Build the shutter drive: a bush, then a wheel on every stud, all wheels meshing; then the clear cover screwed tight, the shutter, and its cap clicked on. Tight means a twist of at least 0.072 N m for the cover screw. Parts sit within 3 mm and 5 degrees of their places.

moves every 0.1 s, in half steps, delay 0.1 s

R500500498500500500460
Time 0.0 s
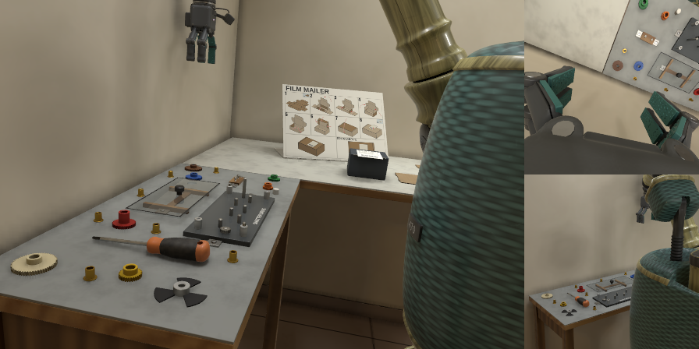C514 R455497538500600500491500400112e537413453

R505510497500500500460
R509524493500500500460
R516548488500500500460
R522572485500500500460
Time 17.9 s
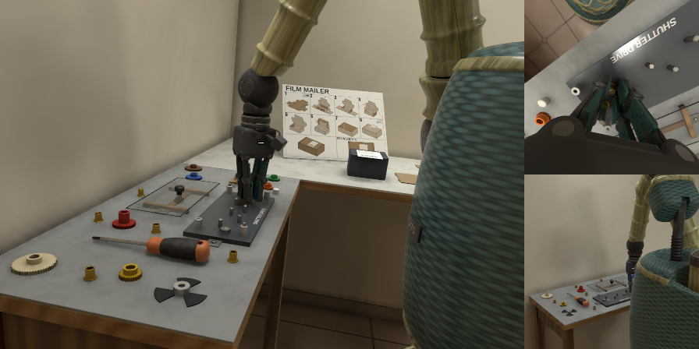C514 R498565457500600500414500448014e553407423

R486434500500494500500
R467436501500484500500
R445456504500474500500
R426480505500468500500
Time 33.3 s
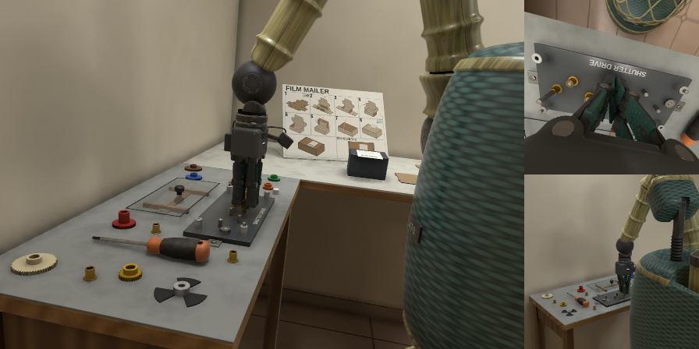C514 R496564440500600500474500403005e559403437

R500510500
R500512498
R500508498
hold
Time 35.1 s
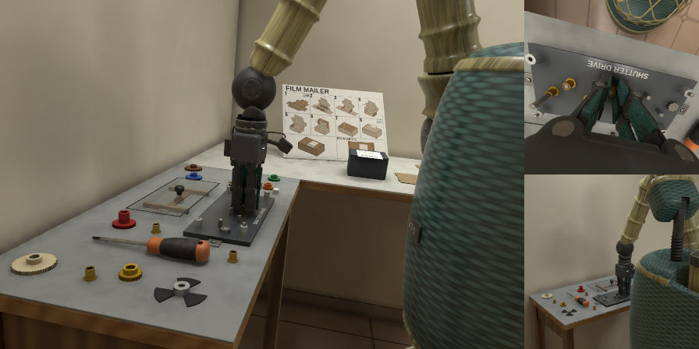C514 R496566440500600500474500403014e557404437

R493442493
R482438485
R465452475
R447470462
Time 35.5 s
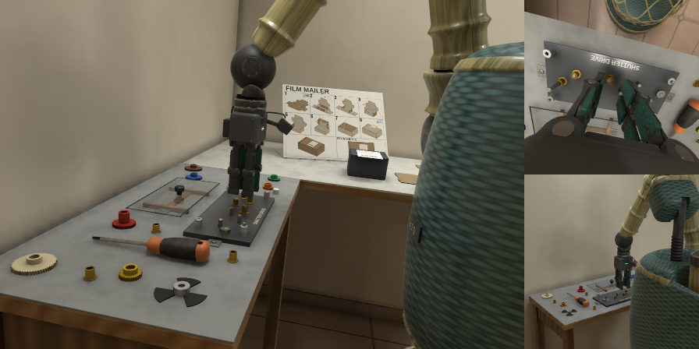C514 R495556439500600500474500403030e567401435

R431488449
R422496442
R420500440
R422500442
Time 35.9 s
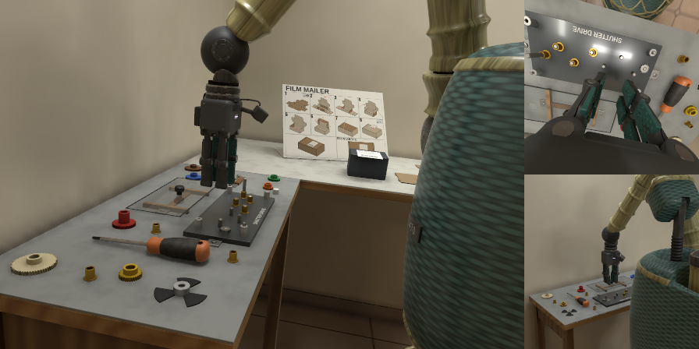C514 R480551428501600500474500403030e560403429

R421500444
R425504447500500502500e447524486
R442512457e451522505
R460520472e459520502
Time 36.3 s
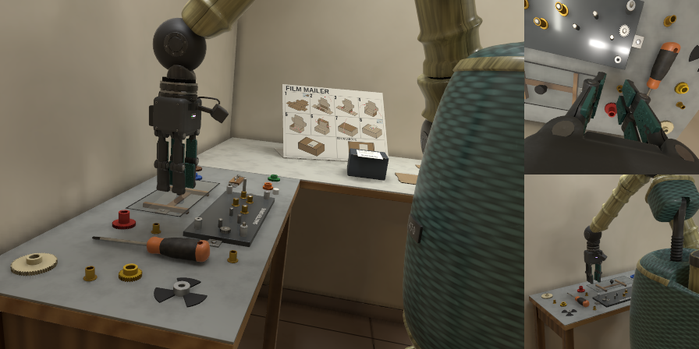C514 R463551416501600500474500403030e549409422

R480530487e468516497
R495530495e478512499
R500516498e490506501
R502504500e498500502
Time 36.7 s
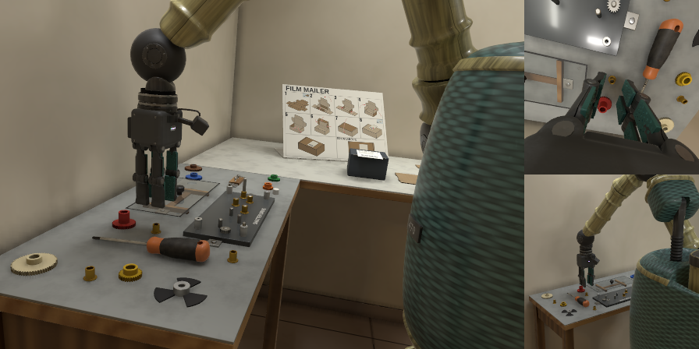C514 R458557412500600500474500403030e541413422

Re502498502
hold
R500504500500500500492
R500516500
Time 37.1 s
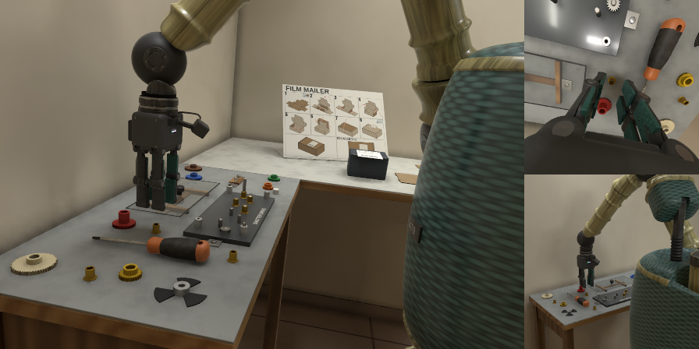C514 R458557412500600500474500403030e541413422

R500530498
R500542498
R500544500
R500536500
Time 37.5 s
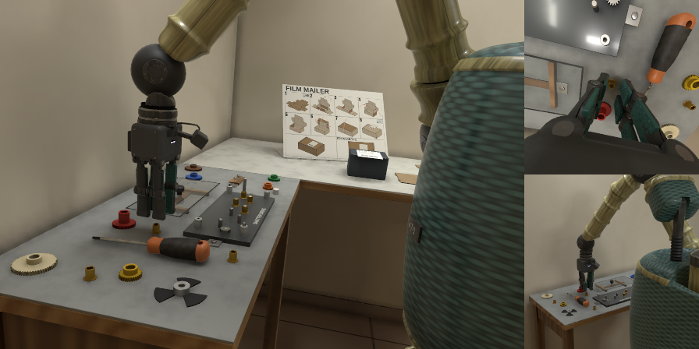C514 R458562411500600500474500403022e537415421

R500524500
hold
hold
R500498500500500500478
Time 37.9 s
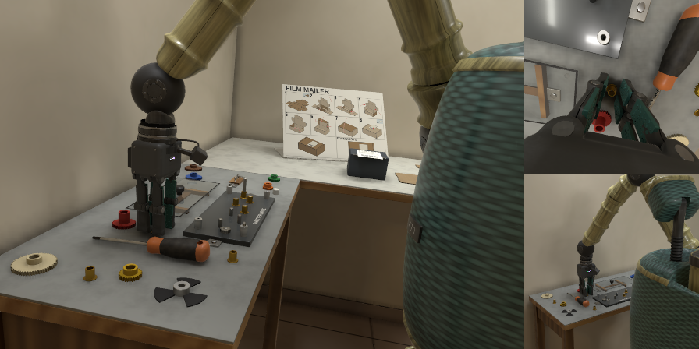C514 R458569412500600500474500403022e533417421

hold
hold
hold
hold
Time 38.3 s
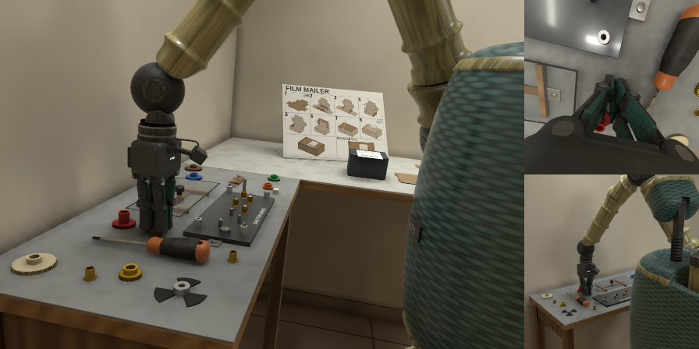C514 R458569412500600500474500403006e533417421

hold
R500484498
R500464498
R504444501
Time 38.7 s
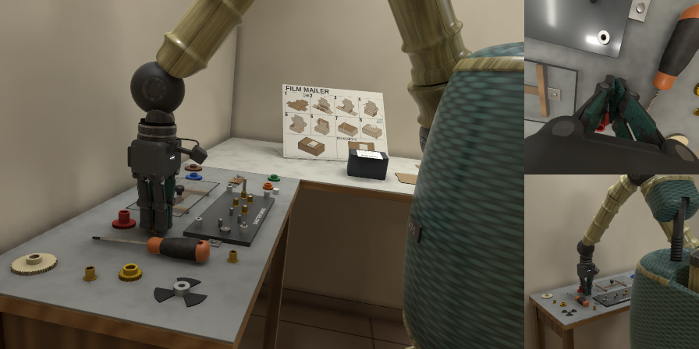C514 R458569412500600500474500403004e534417421

R507434505500502500500
R520438515500504500500
R537452526500506500500
R555472538500508500500
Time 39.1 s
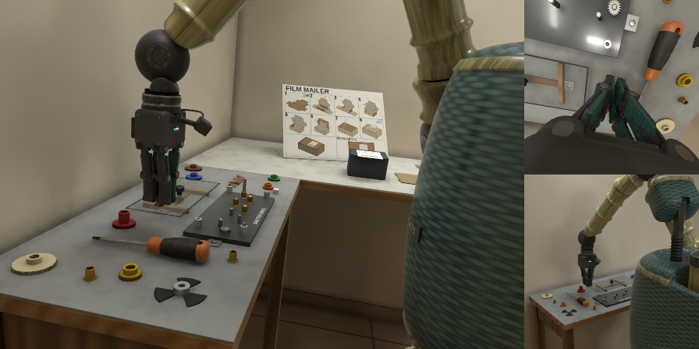C514 R460555413500600500473500404004e544411423

R568488546500508498500
R575496553500510498500
R577500556502510498500
R575504551502508500500
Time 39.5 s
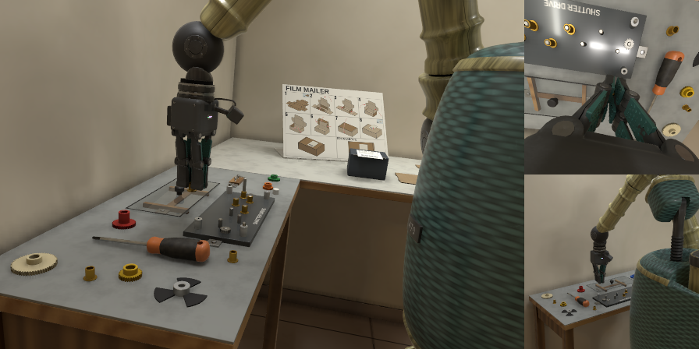C514 R474551423500600499467499406004e556405428

R568510546500508500500
R551526536
R531542525
R513544510502500498500
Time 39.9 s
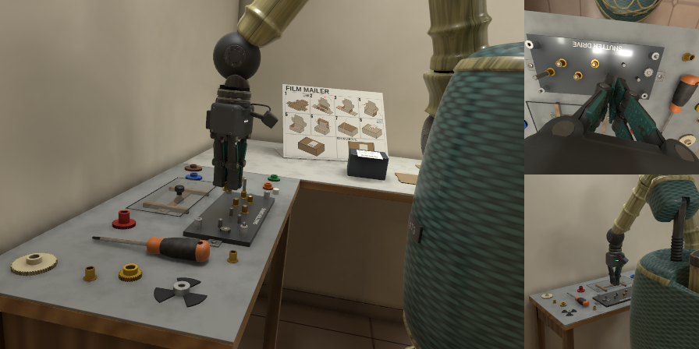C514 R487552432499600499462499408004e564402433

R504534501
R502518498
hold
hold
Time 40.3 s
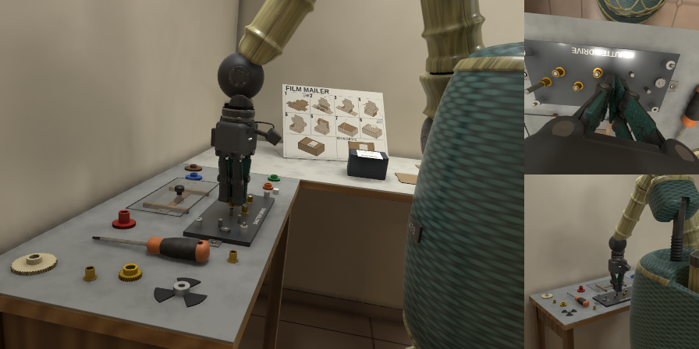C514 R490561434500600500462500408004e558404433

hold
hold
R500502498
R498504498
R498508498
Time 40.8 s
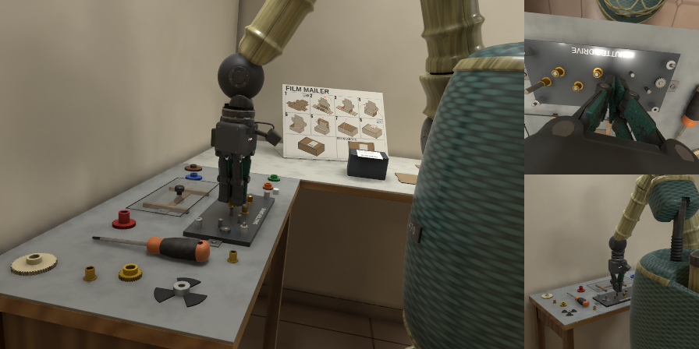C514 R490561434500600500462500408004e558404433

R500510500
R500512500
R500512500
R500510500
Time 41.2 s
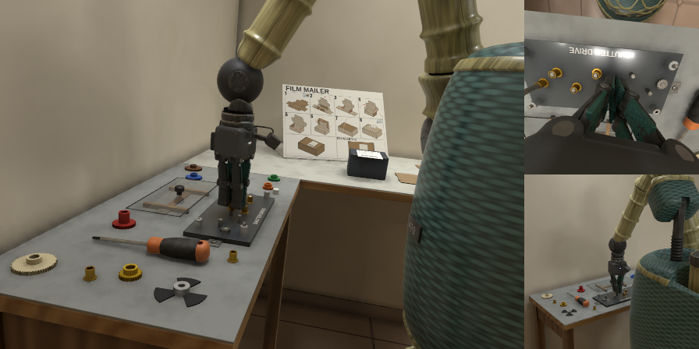C514 R490563434500600500462500408004e555405433

R500510500
R500510500
R500510500
R500506498
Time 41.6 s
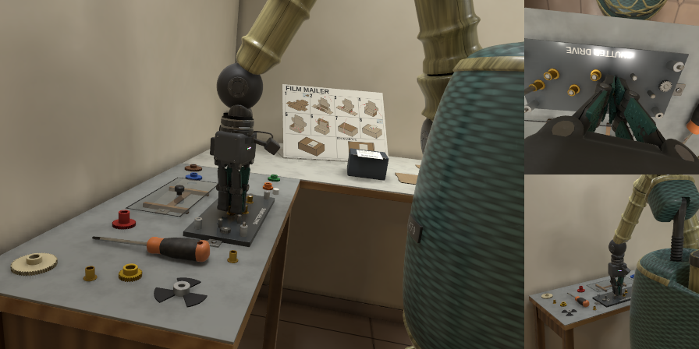C514 R490566434500600500462500408004e553405433

hold
hold
R500502500
R500502500500500500510
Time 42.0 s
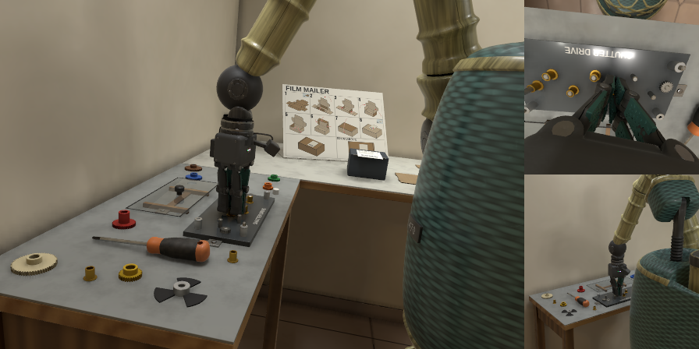C514 R490566434500600500462500408004e552406433

R500502500500500500508
hold
hold
R500496500
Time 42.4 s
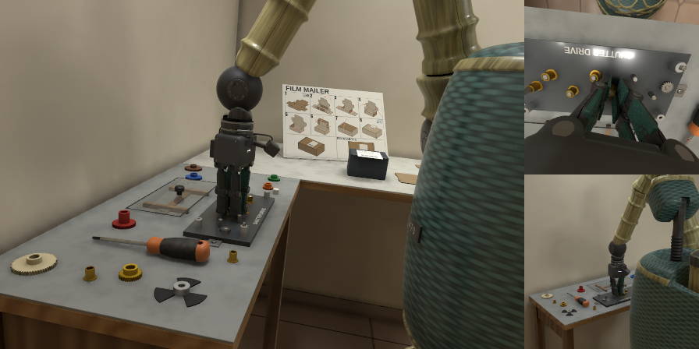C514 R490567434500600500462500408014e552406433

R500484500
R500468498500500500516
R501448494
R502436486500496500500
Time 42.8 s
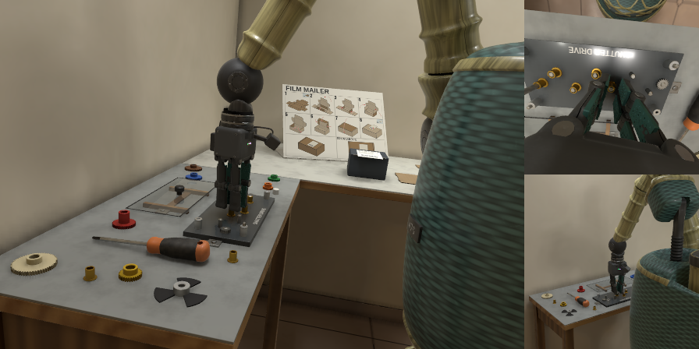C514 R490562434500600500462500408028e556404433

R505444468500492500500
R505462450500488500500
R506482428500484498500
R508494414500482500500
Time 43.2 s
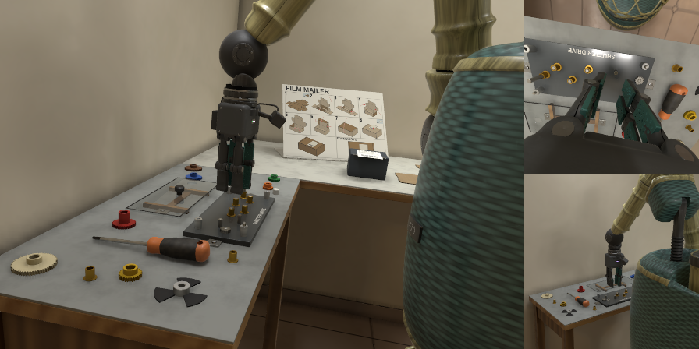C514 R491551426500600500468500405030e567401430

R510498406500482500500
R510500404498482500500
R508502406498482500500e491504495
R509504410498484500500e479502519
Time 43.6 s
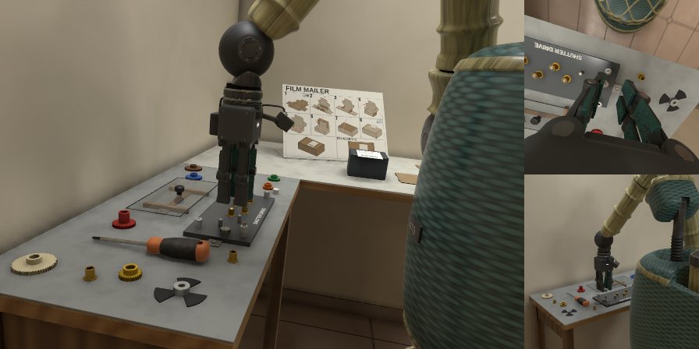C514 R493551408500600501480501402030e570401421

R507510426498490500500e468504524
R504518448e463508517
R502528470498498500500e459510516
R501530490e464510511
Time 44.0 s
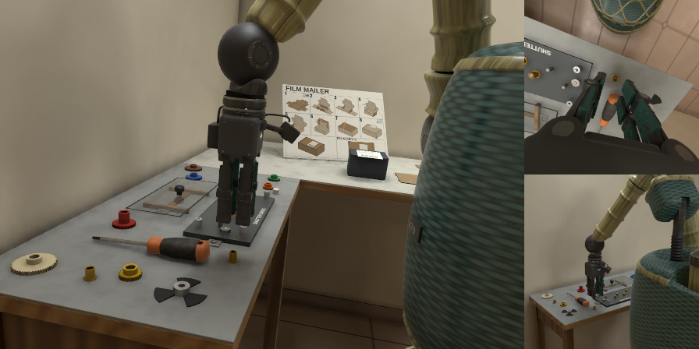C514 R494554391500600501488501401030e564402423

R500520500e479508505
hold
hold
hold
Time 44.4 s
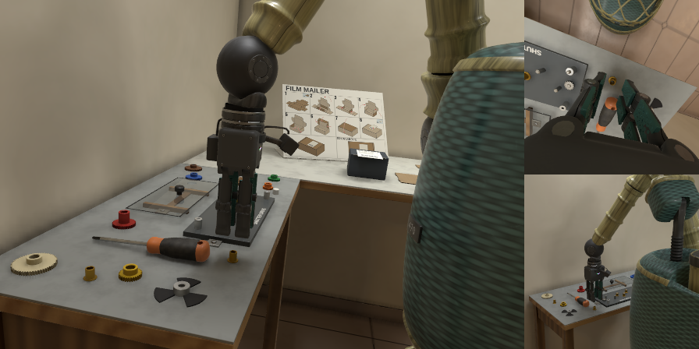C514 R494557390500600500488500401030e560404424

R500512498500500500492
R500526498
R498540498
R498546498
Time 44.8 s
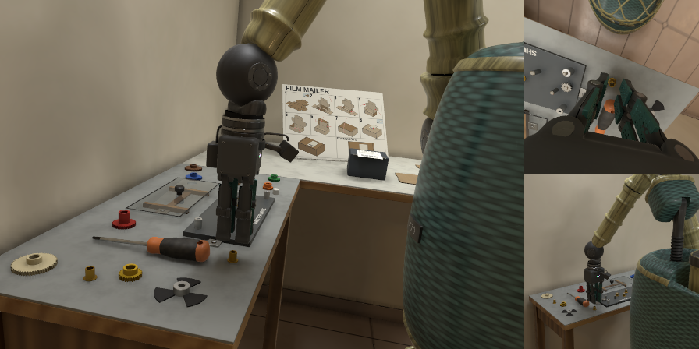C514 R494561390500600500488500401022e558405423

R500540498
R500528500
R500514500
hold
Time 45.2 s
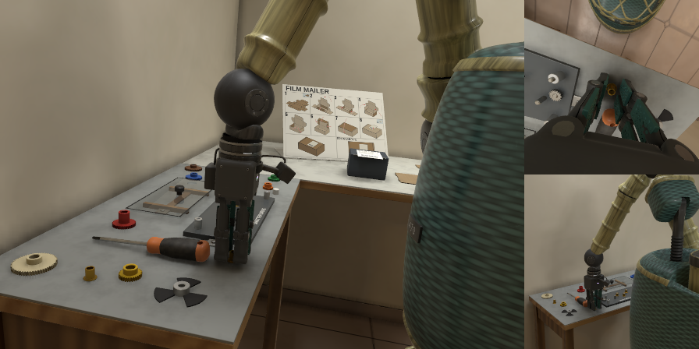C514 R494568390500600500488500401022e551408420

hold
R500498500500500500478
hold
R500500500
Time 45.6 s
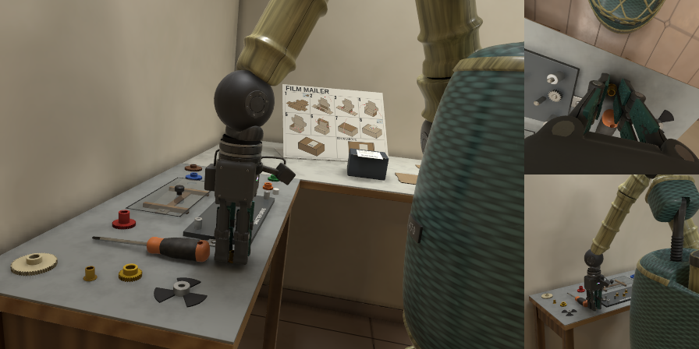C514 R494569390500600500488500401010e550409419

hold
hold
hold
R500482500
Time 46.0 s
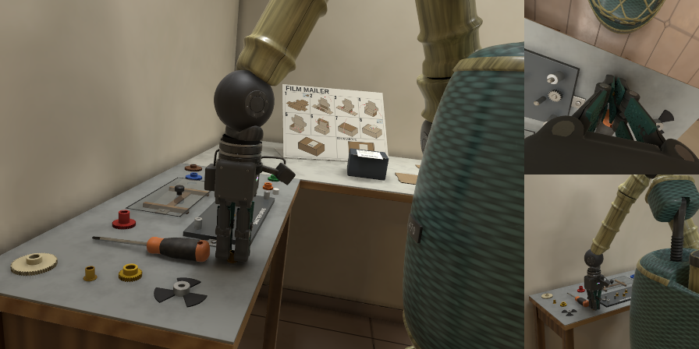C514 R494569390500600500488500401005e550409419

R500460500
R501436504
R502428512
R501438533
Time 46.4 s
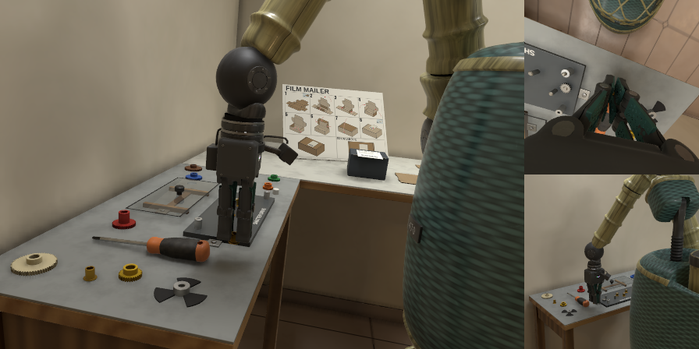C514 R494561390500600500488500401005e557405423

R500458557
R500480581
R500494595
R501500601
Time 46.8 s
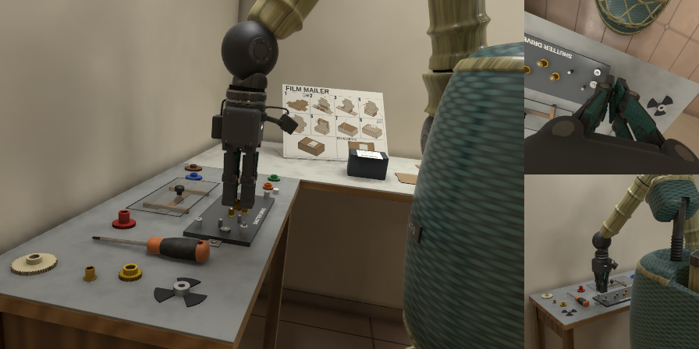C514 R494551405500600499488499401005e565401434

R502506597
R503524573
R501542549
R499546524
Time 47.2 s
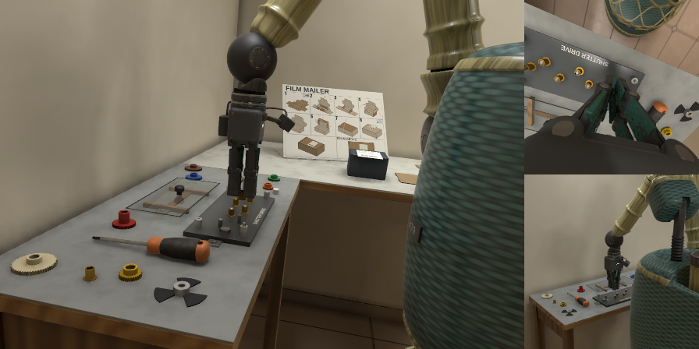C514 R495553422500600499488499401005e565401447

R501538508
R502522500
hold
hold
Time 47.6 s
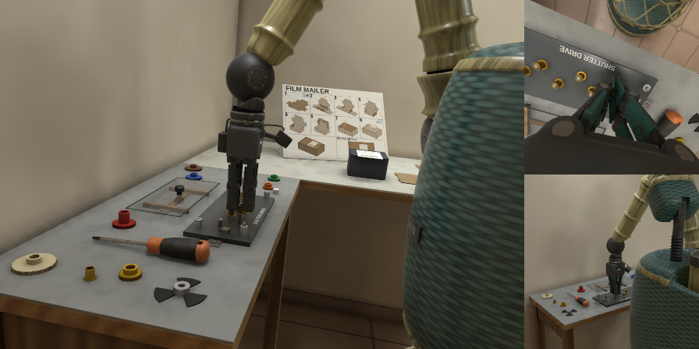C514 R495561425500600500488500401005e559403445

hold
R500502498
R498504498
R498506498
R500508498
R500510500
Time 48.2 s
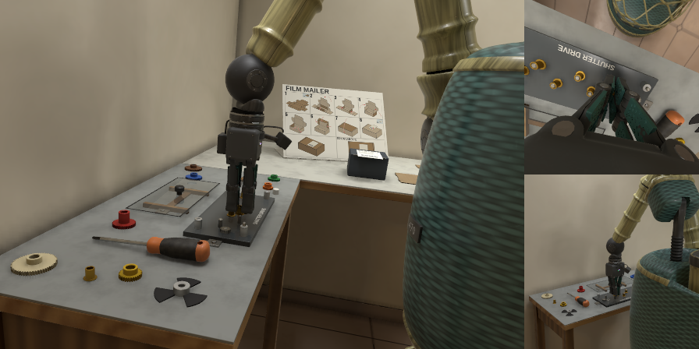C514 R494562425500600500488500401005e557403445

R500510500
R500512500
R500512500
R500510500
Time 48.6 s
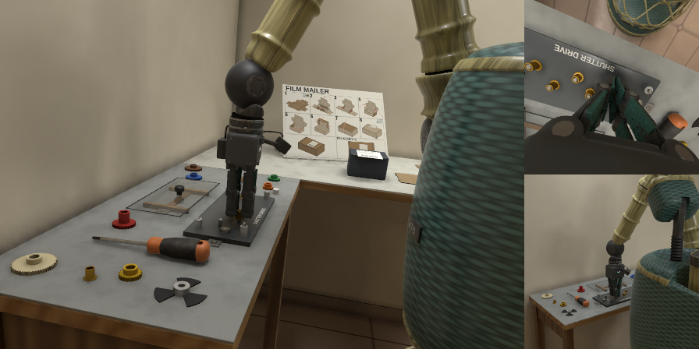C514 R494564425500600500488500401005e555404444

R500510500
R500508500
hold
hold
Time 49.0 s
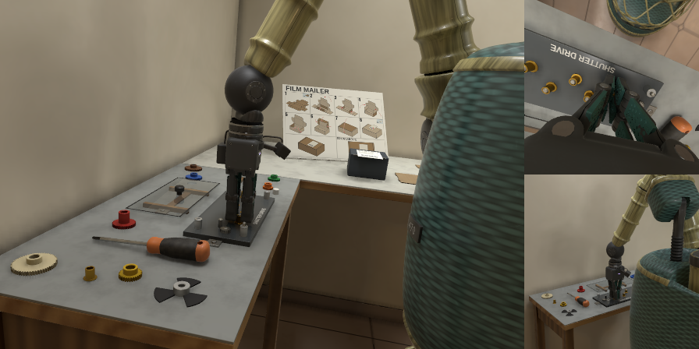C514 R494566425500600500488500401005e553405443

R500500500
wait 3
R500500500500500500510
R500500500500500500508
hold
hold
